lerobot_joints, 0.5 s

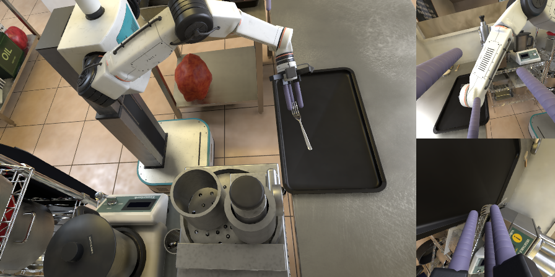R joints 118 -11 19 74 -40 -95 16, 707 -207 91, 15 -81 -56, 90 -12 41, 29. L joints 136 43 32 98 60 -75 87, 602 75 359, -7 -100 -7, -100 6 3, 116. Torso joints 759. Camera 567 -784 940, -18 47 -86, 98 3 -19
{"right_j1.pos": 118.2, "right_j2.pos": -11.4, "right_j3.pos": 19.4, "right_j4.pos": 73.8, "right_j5.pos": -40.2, "right_j6.pos": -94.7, "right_j7.pos": 15.6, "right_grip.pos": 25, "left_j1.pos": 136.0, "left_j2.pos": 42.8, "left_j3.pos": 31.5, "left_j4.pos": 97.9, "left_j5.pos": 60.2, "left_j6.pos": -74.6, "left_j7.pos": 87.3, "left_grip.pos": 100, "t1.pos": 759.5}

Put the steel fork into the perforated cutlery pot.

{"right_j1.pos": 123.8, "right_j2.pos": -10.4, "right_j3.pos": 16.4, "right_j4.pos": 77.1, "right_j5.pos": -25.3, "right_j6.pos": -102.0, "right_j7.pos": 25.0, "right_grip.pos": 18, "left_j1.pos": 135.9, "left_j2.pos": 42.8, "left_j3.pos": 31.5, "left_j4.pos": 97.9, "left_j5.pos": 60.2, "left_j6.pos": -74.6, "left_j7.pos": 87.1, "left_grip.pos": 100, "t1.pos": 761.0}
